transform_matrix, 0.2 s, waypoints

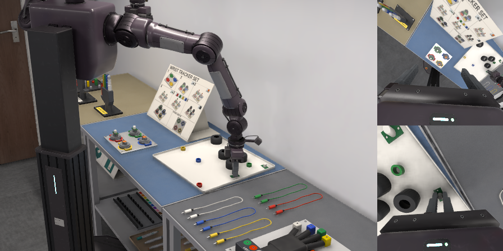R 212 -609 21, -1 0 -100, -90 -44 0, 12. L 440 -49 501, 0 0 -100, 0 -100 0, 110. Base. Camera -1491 -1171 971, 84 38 -38, 41 -91 0
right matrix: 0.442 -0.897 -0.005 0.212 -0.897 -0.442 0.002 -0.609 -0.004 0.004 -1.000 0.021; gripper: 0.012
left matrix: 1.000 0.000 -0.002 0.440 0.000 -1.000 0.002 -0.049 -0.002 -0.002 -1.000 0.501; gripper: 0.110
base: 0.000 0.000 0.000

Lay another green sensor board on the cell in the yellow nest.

right matrix: 0.443 -0.897 -0.004 0.213 -0.897 -0.443 0.001 -0.607 -0.003 0.003 -1.000 0.044; gripper: 0.000
